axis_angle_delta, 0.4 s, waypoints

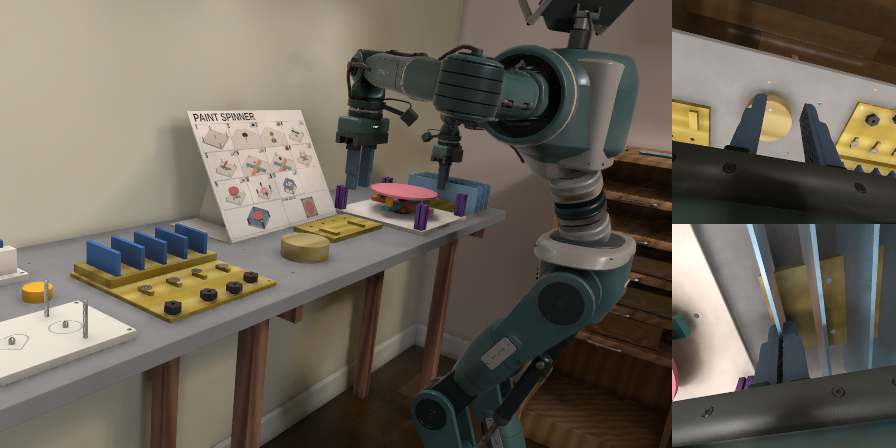R 423 -327 71, 0 0 -100, 0 -100 0, 2. L 280 382 179, 0 0 -100, -1 100 0, 34. Base. Camera -314 1342 389, 53 -81 -25, -81 -57 10

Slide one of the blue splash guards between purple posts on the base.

right position: 0.1 0.6 5.8; gripper: 0.0
base: 0.0 0.0 0.0
